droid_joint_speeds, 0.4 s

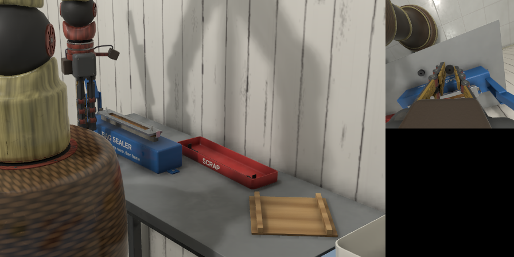R joints -54 11 39 103 0 27 -116, 308 382 85, 0 0 -100, 18 98 0, 24. Torso joints 251. Camera -273 -989 576, 52 79 -33, 84 -55 0

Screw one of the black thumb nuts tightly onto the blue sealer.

[0.02, -0.07, -0.12, -0.04, 0.00, 0.24, -0.69, 0.85, 0.000]
